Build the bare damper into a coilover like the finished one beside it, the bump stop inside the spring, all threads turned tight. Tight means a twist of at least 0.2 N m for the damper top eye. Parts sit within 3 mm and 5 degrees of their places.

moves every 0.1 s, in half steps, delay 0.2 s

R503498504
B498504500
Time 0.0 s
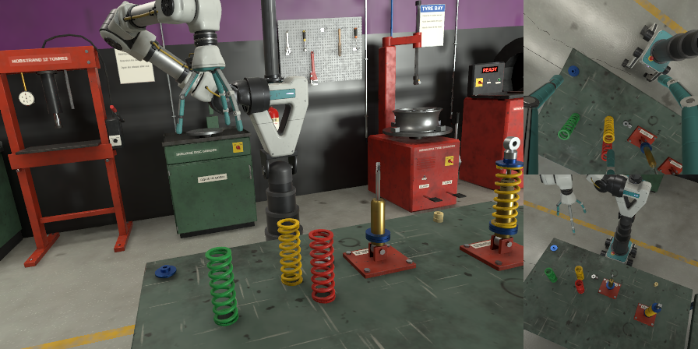C515 R468524484500600500596500527175t500404700i583548700m417548700e398449538

B493514500
B487528500
B481541500
B476551500
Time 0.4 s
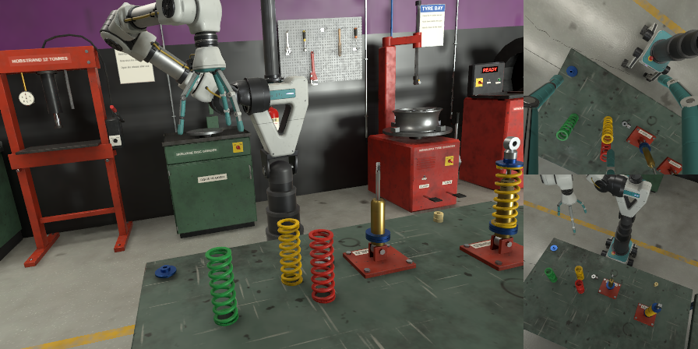C515 R470524486501600501596499527175t500404700i583548700m417548700e400449540

B474555500
B474555500
B476549500
B480540500
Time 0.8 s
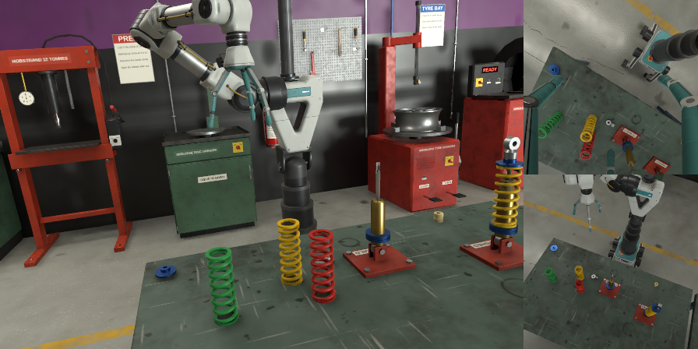C515 R490523502500600500596500527175t500404700i583548700m417548700e418447554

B486528500
B493514500
hold
hold
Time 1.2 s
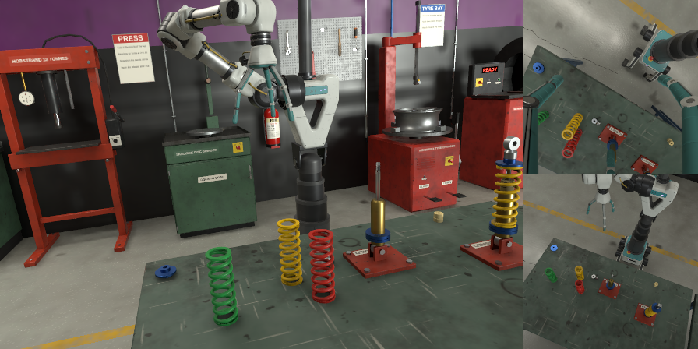C515 R504523514500600500596500527175t500404700i583548700m417548700e431450567

B500501500
R499498504
R506494507500500498500
R506492507500502498500
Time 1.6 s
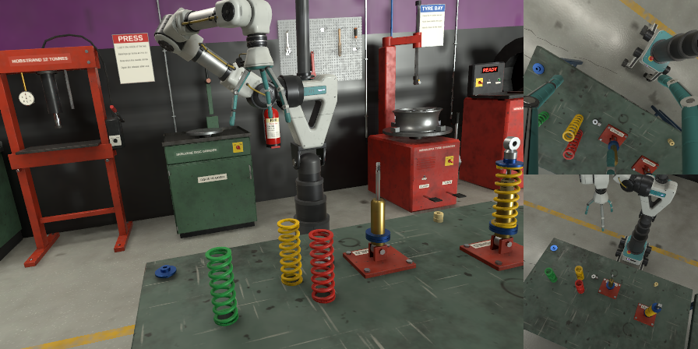C515 R500524513501600501596499527175t500404700i583548700m417548700e431451568

R495492503501502494500
R486492503500504492500
R482494502500504488500e465540517
R480494502501504485500e461546518
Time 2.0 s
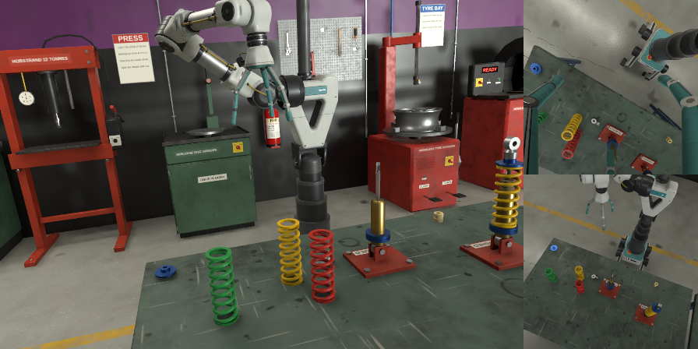C515 R502523514502600501597498526175t500404700i583548700m417548700e431451569

R478494504501504484500e457556519
R478494504502504481500e455564517
R480498504503504477500e454574515
R482500504503502475500
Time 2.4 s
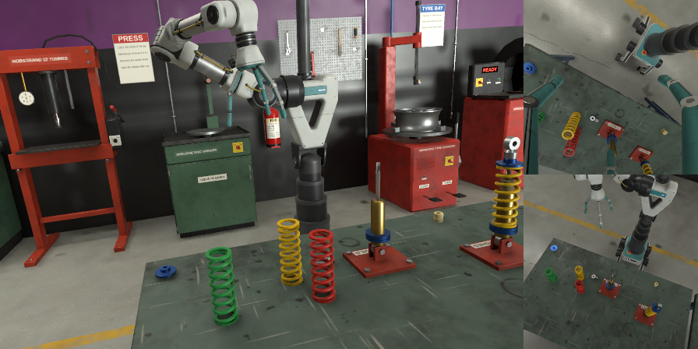C515 R498522514512599501597488523175t500404700i583548700m417548700e424458572

R487502505505500473500
R493504504505496473500e459600500
R499506504504494471500e466608493
R509508502504490471500
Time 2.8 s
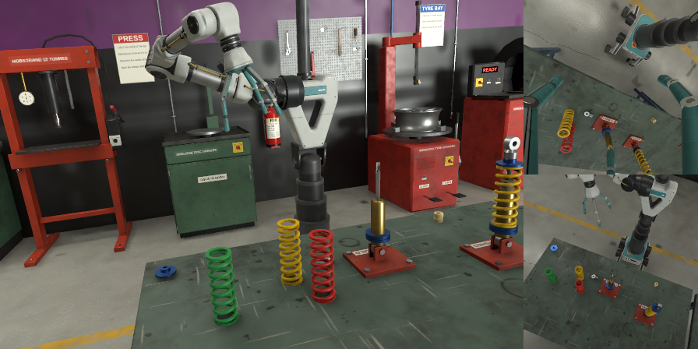C515 R496523514528596503594472522175t500404700i583548700m417548700e417472574

R517508503506486468500
R529510500506482468500
R540508498505478466500e503626446
R552506496504476469500e515622432
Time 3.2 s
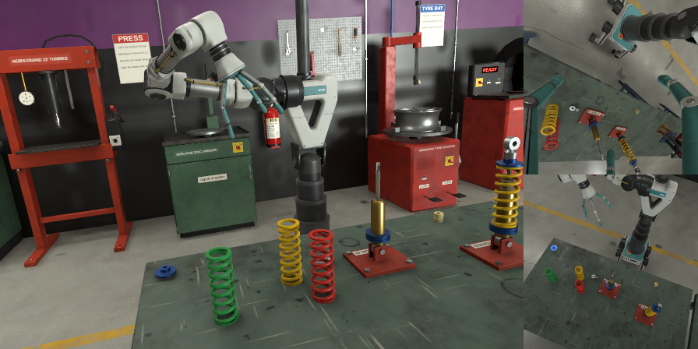C515 R498524515545589508585455526175t500404700i583548700m417548700e412490572

R561502490502474471500e532616416
R571500479499472476500e546604405
R581498465496474478500e558584403
R587498454491480484500
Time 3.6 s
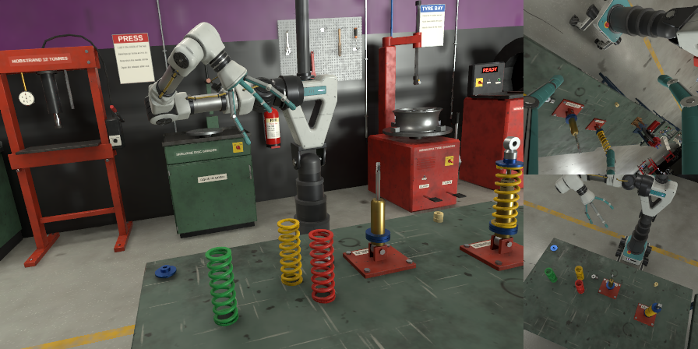C515 R507525514559579518571439536175t500404700i583548700m417548700e414511561

R592498441488486490500
R600498429487494495500e590546398
R610496419487498498500e601536396
R620492418488500500500e610524400
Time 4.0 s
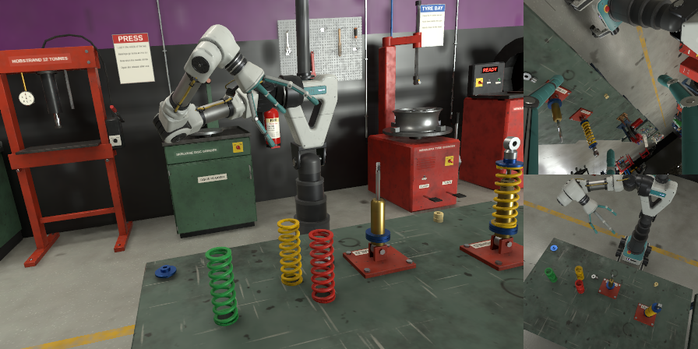C515 R520525507563574522560435546175t500404700i583548700m417548700e426525542

R632486426490500502500e619508402
R643482440495498503500e626494409
R653480459497492505500
R661478478500488508500
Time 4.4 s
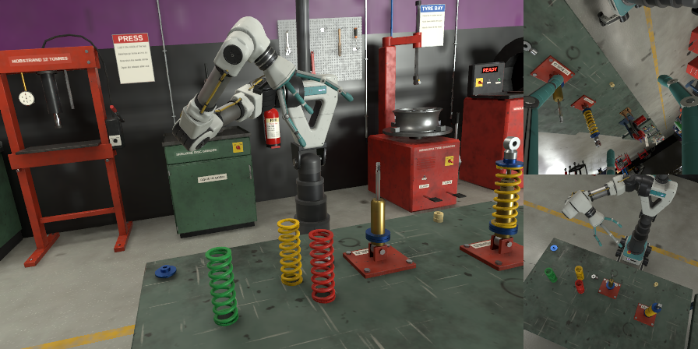C515 R543524491563575518559438552175t500404700i583548700m417548700e446529523

R667478499502484512500
R669480517503484516500e642440445
R665484530502482518500e638430458
R657486540500484520500e635424471
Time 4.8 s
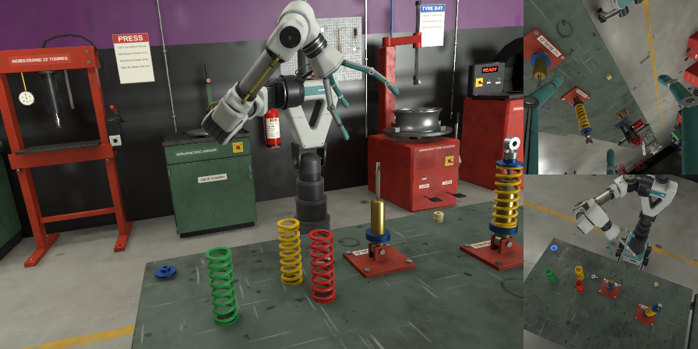C515 R571521487557579524558441556175t500404700i583548700m417548700e472524508

R646488548497484523500e631422484
R637490552495488526500e629418494
R625492552491490528500e624416506
R612496551487492527500e619420515
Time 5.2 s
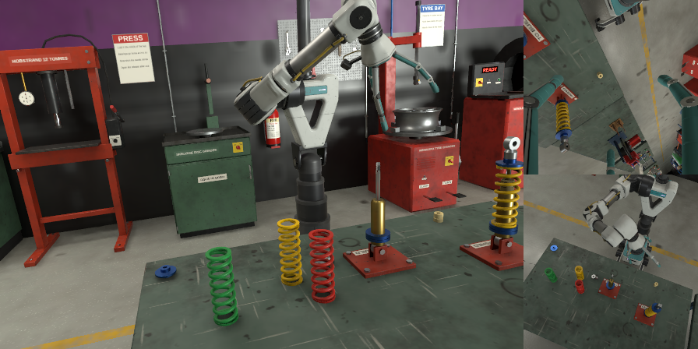C515 R597520494543585530559448562175t500404700i583548700m417548700e497511502

R602498549485494527500e613422524
R589498547483496526500e604426530
R578498543482498524500e595432534
R569500537482500522500e585436536
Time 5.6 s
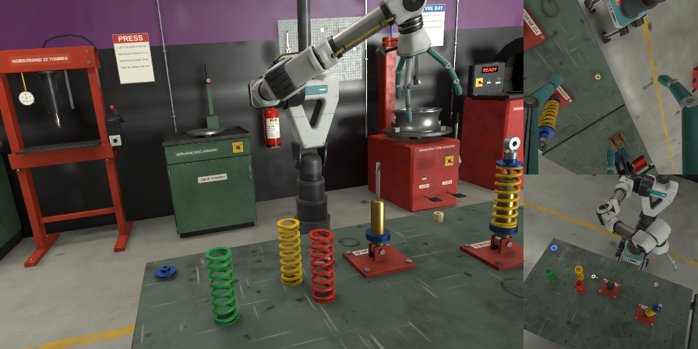C515 R616520502526593526564464568175t500404700i583548700m417548700e519496504

R560498533482502520500e575444540
R553498528481502518500e568448541
R544498524481502516500
R537500521482502514500
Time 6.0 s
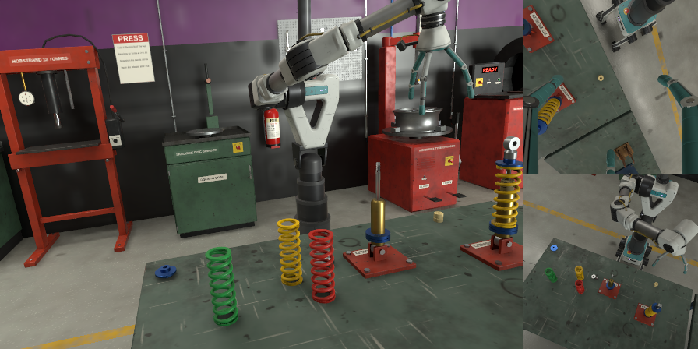C515 R626520507514598517567478571175t500404700i583548700m417548700e535484511

R530498518484502511500
R526496515486502511500e537476531
R521496512487502509500e534476528
R516496509491502506500e523480522
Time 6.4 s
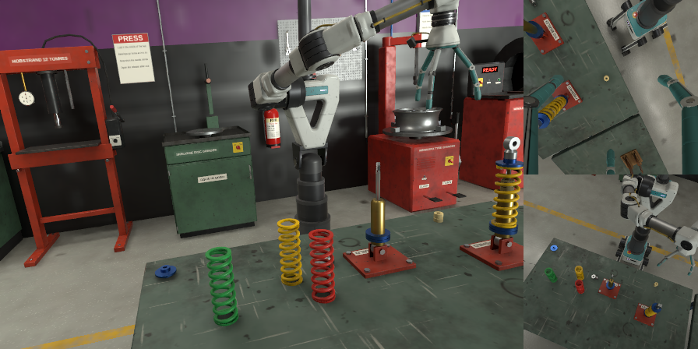C515 R632520510504600506569493572175t500404700i583548700m417548700e545478517

R511498506495502503500
R505498503
R503498504498500500500
hold
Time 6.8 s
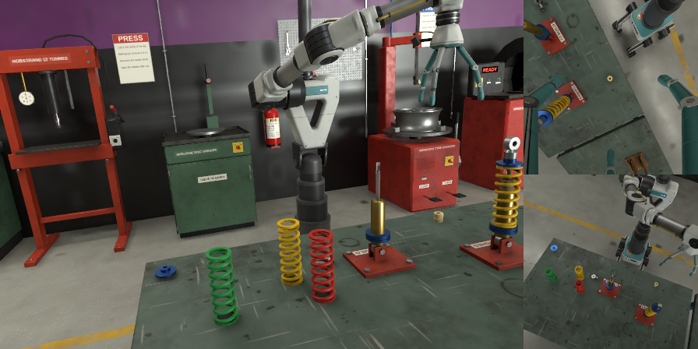C515 R635520510500600501570499571175t500404700i583548700m417548700e550474521

hold
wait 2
R499498504
hold
hold
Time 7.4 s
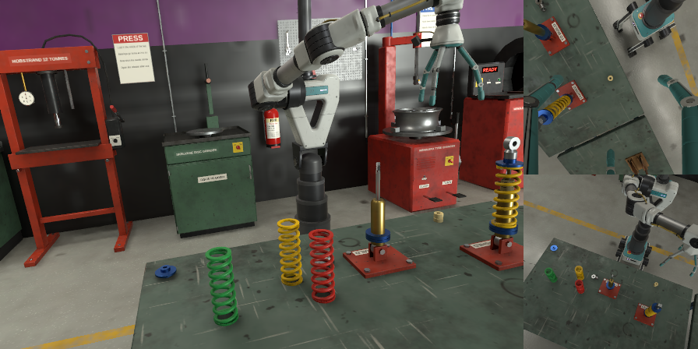C515 R635520510500600500570500571175t500404700i583548700m417548700e550474522

R501498504
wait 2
R501510504t500505500i495497500m505497500e500502498
R501526504t500511500i491495500m509495500e497498496
R501542504t500512500i490494500m510494500
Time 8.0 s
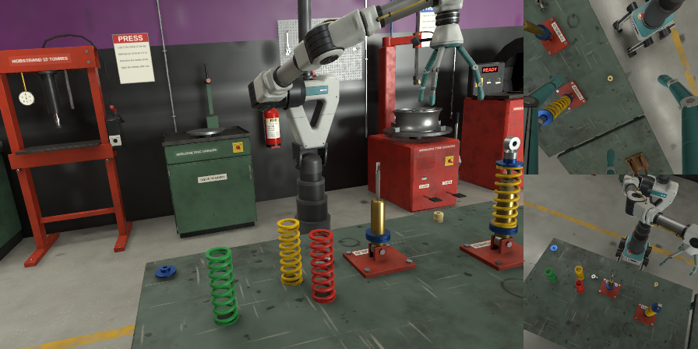C515 R635520511500600500570500571175t500404700i583548700m417548700e550473521

R501552504t500511500i490495500m510495500
R501560504t500511500i490495500m510495500
R500566502t500511500i491495500m509495500
R500568502t500511500i491494500m509494500
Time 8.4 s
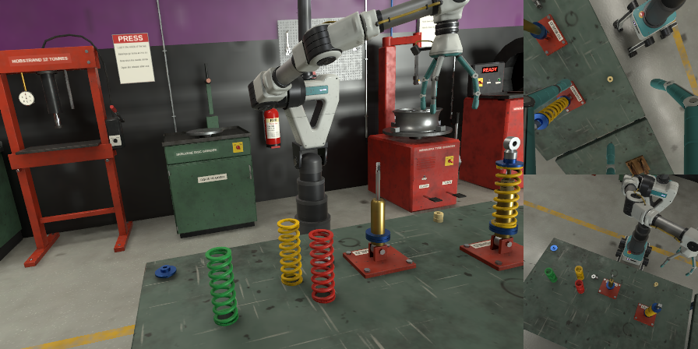C515 R635526511500600500570500571152t500417700i572541700m428541700e548474520

R500568502t500511500i491494500m509494500
R501566504t500511500i490494500m509494500
R501568504t500511500i490495500m510495500
R501568504t500511500i490494500m510495500
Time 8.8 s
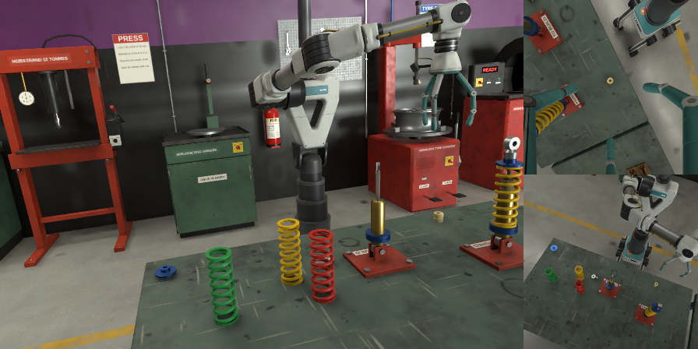C515 R635538511500600500570500571124t500432700i560534700m440534700e547480517

R500568502t500511500i490494500m510495500
R500566502t500512500i490494500m510494500
R501568504t500512500i490494500m510494500
R501568504t500512500i490494500m510494500
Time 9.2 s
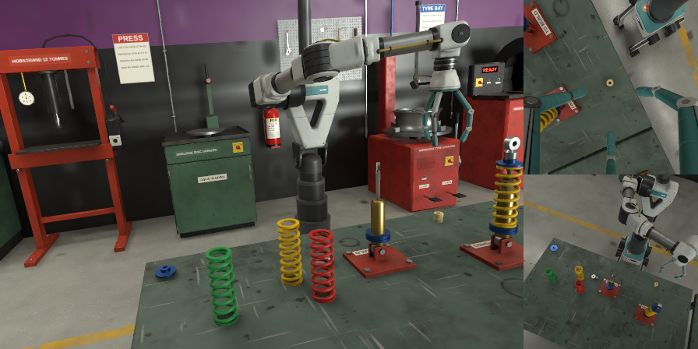C515 R634552511500600500570500571092t500448700i546526700m454527700e546486515

R501568504t500512500i490494500m510494500
R500568502t500510500i489494500m510494500
R500566502t500506500i495497500m505497500
R500566502t500503500i496498500m505497500e501550494
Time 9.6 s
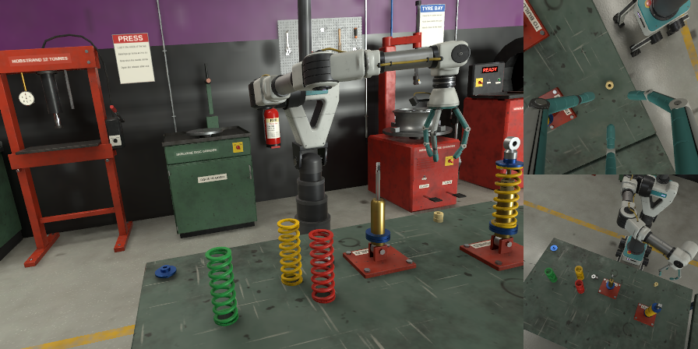C515 R634564511500600500570500571063t500464700i533519700m466520700e545492513

R500568502t500507498i492496498m508495498
R502568502t500501500i498499500m502499500
R502568502t500499500
R501568504
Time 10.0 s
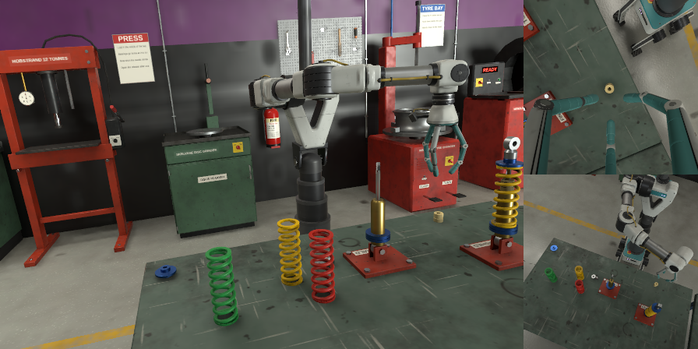C515 R634576511500600500570500571045t500471699i525515699m475514699e545500512

R501568504
R500568502
R500566502
R500564502
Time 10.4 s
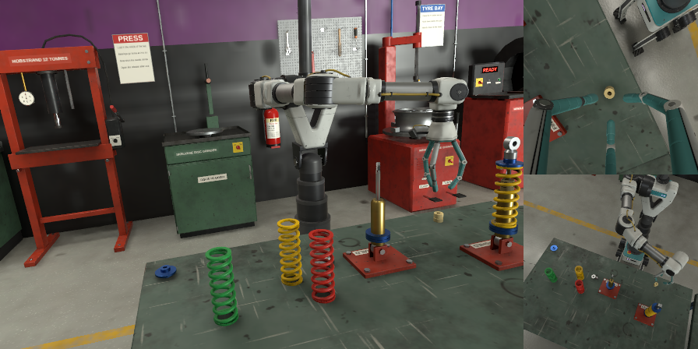C515 R635589511500600500570500571050t500469699i527516700m473516700e545507512

R500560502
R500552502
R500542502
R500524502
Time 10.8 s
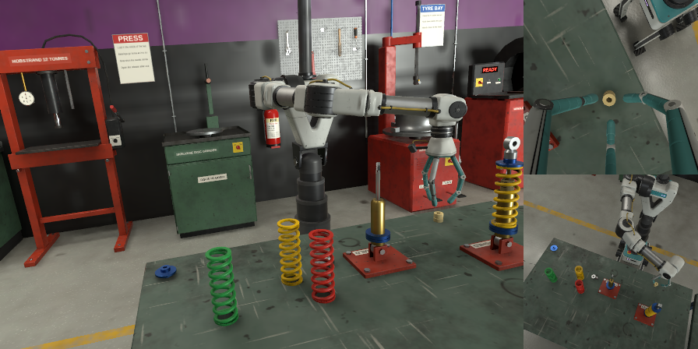C515 R634600511500600500570500571050t500469699i527516700m473516700e546513512

hold
R501502504
hold
hold
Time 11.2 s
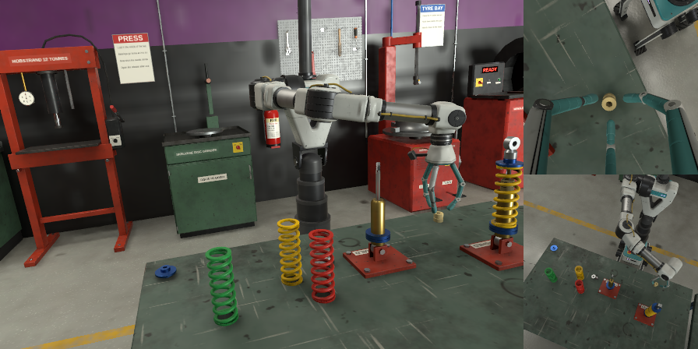C515 R634604511500600500570500571050t500469699i527516700m473516700e546516513

R502512500t500503500i497498500m503498500
R501526496i496498499m504498499
R501538496500500502500t500507498i490494497m510494497
R502536498t500501500i499499500m501499500
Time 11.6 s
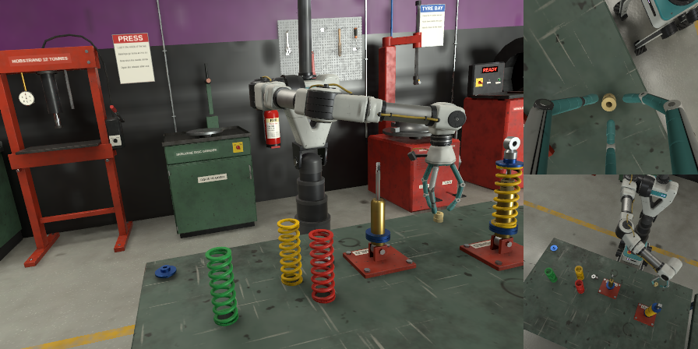C515 R634606511500600500570500571047t500470699i525515700m474515700e546517513

R502524502t500505499i494497499m505497499
Rt500499501i504502501m497502501
Rm498501501
Rt500500501i500500501m500500501
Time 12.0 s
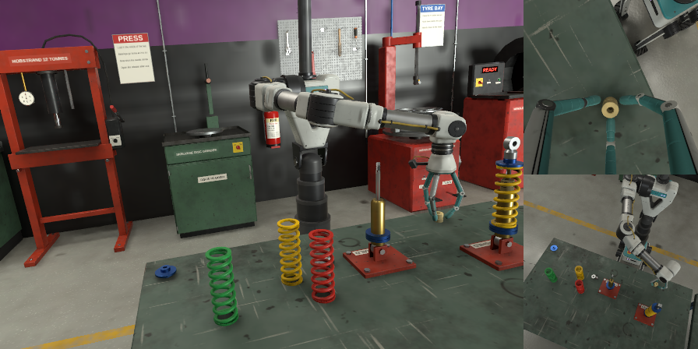C515 R635612510499600500570500571034t500475699i519511698m480512698e548520514

Rt500504501m503498501
hold
Rt500505500i496498500m504497500
Rt500506499i496498500m505497499
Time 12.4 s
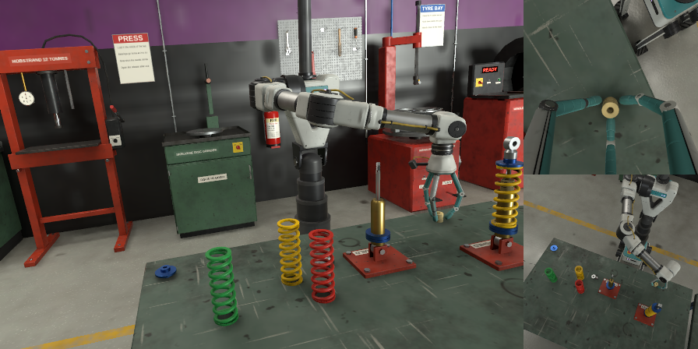C515 R635612510499600500570500571034t500476700i520512699m480512700e548520514

Rt500506500m505497500
Rt500505500i496498500m504498500
Rt500501500i499499500m501499500
Rt500506497i492495497m508495496
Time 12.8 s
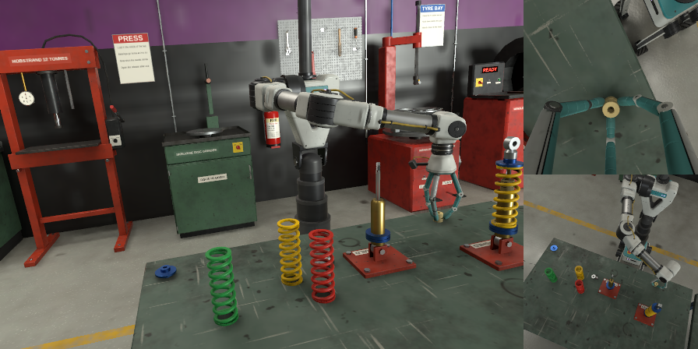C515 R635612510499600500570500571024t500482700i517510699m484509700e548520514

Rt500511495i486491494m514491494
Rt500514495i482490493m517490493
Rt500513496i483490494
Rt500508498i489493496m511493496
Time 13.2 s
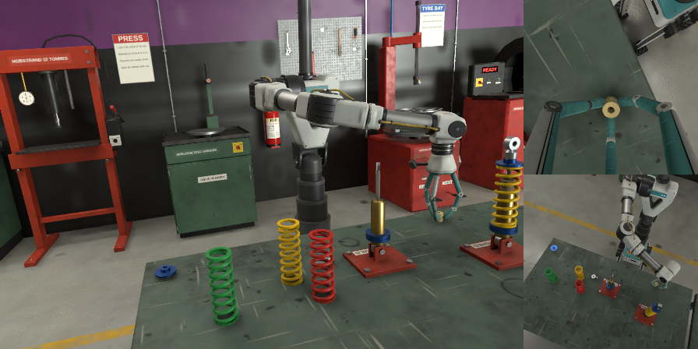C515 R635612510499600500570500571021t500483699i515509699m485509699e548520514

hold
hold
R493468497
R486434491
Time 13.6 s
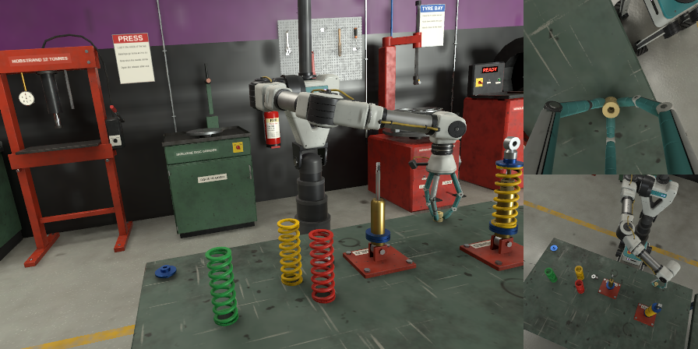C515 R635612510499600500570500571021t500483699i515509699m485508699e548520514

R473400479
R462388473
R451386461
R444386454
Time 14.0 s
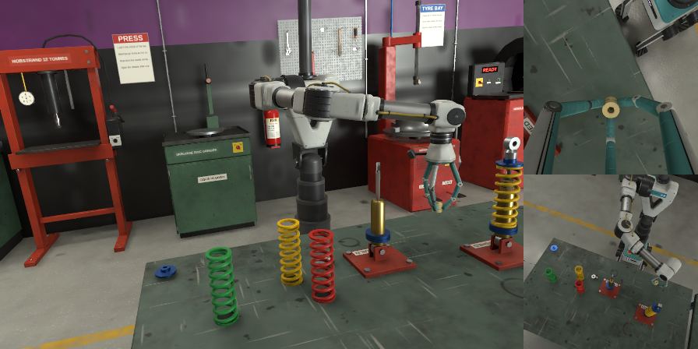C515 R633603508500600500570500571021t500483699i515509699m485508699e545515512

R439390451
R437392450
R434396446
R432398444500500500500
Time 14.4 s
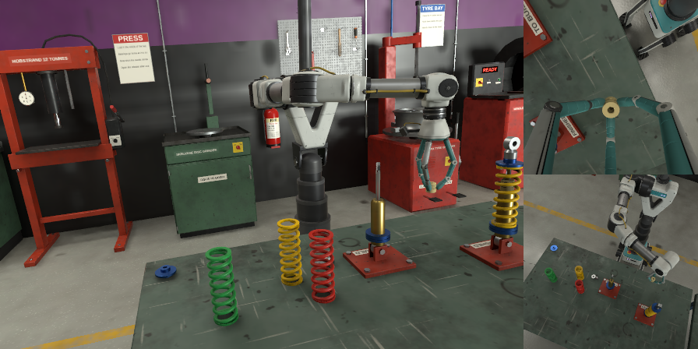C515 R623583500500600500570500571021t500483699i515509699m485508699e534505507

R429400443
R429402443
R429404443
R427406441
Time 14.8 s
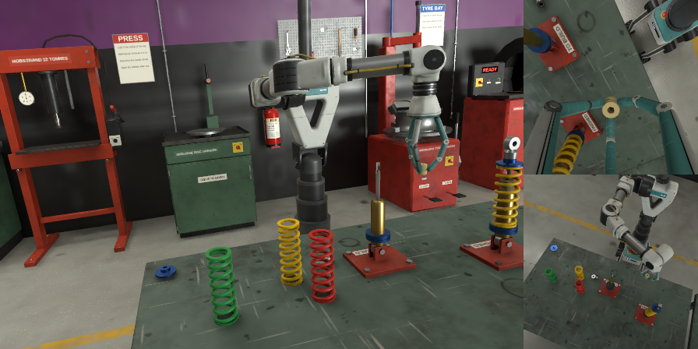C515 R611566490500600500570500571021t500483699i515509699m485508699e523496505

R426408439
R424410438
R422412436
R422412436i490492496
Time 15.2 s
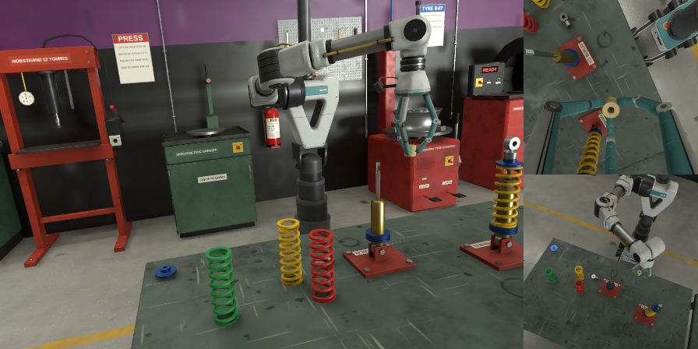C515 R596547478500600500570500571021t500483699i515509699m485508699e513488504

R419416435
R419420433
R414428430
R417444431
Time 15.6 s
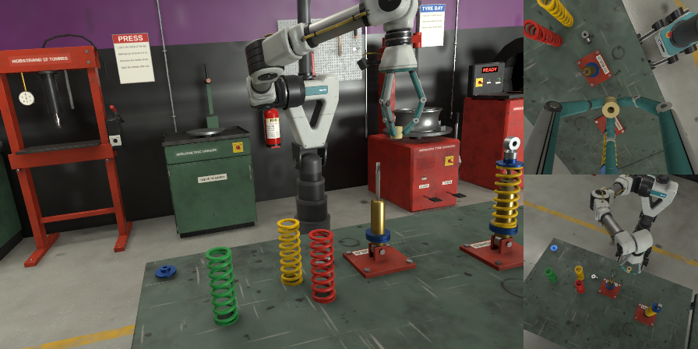C515 R582533466500600500570500571021t500483699i515509699m485508699e506482505

R434486446
R459526468
R481538486
hold
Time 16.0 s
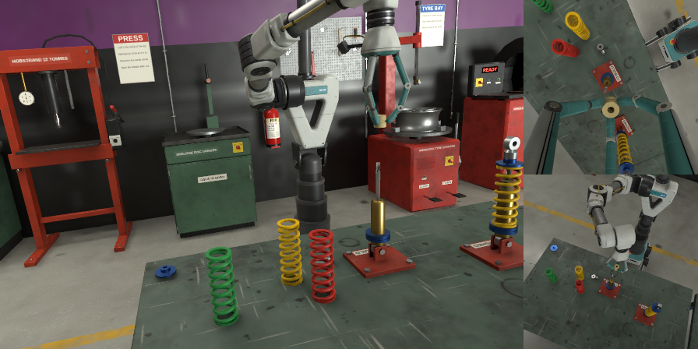C515 R570525456500600501570499571021t500483699i515509699m485508699e501478507

hold
hold
hold
hold
